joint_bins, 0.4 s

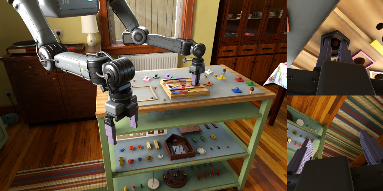R joints 30 2 3 68 0 -98 -3, 596 -277 146, 0 0 -100, 0 -100 0, 94. L joints 26 11 20 56 -6 -84 -29, 543 449 50, 0 0 -100, -22 -98 0, 18. Torso joints 650. Base. Camera 962 -650 542, -54 71 -45, 80 60 -1

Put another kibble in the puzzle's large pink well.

128 128 128 128 128 128 128 255 124 126 130 141 127 119 128 48 128 128 128 128
